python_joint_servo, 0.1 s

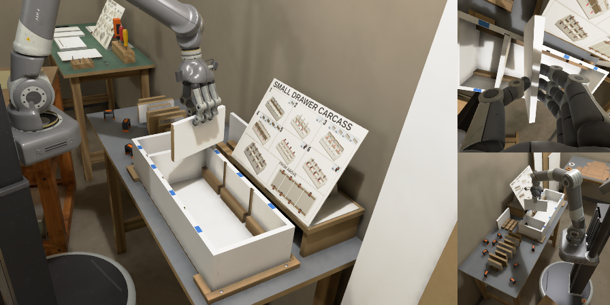R joints 17 11 -28 109 -20 61 32, 414 -364 290, 0 -20 -98, 1 -98 20, 10, tips 0 -18 175, 30 15 178, 0 15 178, -30 14 178. Torso joints 763. Base. Camera -378 -1221 835, 64 58 -50, 69 -72 5
arm.servo_j([0.289, 0.201, -0.482, 1.911, -0.349, 1.068, 0.556])
arm.gripper.move(0.010)
arm.move_thumb(0.000, -0.018, 0.175)
arm.move_index(0.030, 0.015, 0.178)
arm.move_middle(0.000, 0.015, 0.178)
arm.move_ring(-0.030, 0.014, 0.178)
torso.move(0.763)
base.move(0.000, 0.000, 0.000)

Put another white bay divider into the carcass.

arm.servo_j([0.323, 0.217, -0.528, 1.908, -0.344, 1.072, 0.630])
arm.gripper.move(0.000)
arm.move_thumb(0.000, 0.001, 0.167)
arm.move_index(0.030, 0.004, 0.174)
arm.move_middle(0.000, 0.005, 0.174)
arm.move_ring(-0.030, 0.004, 0.174)
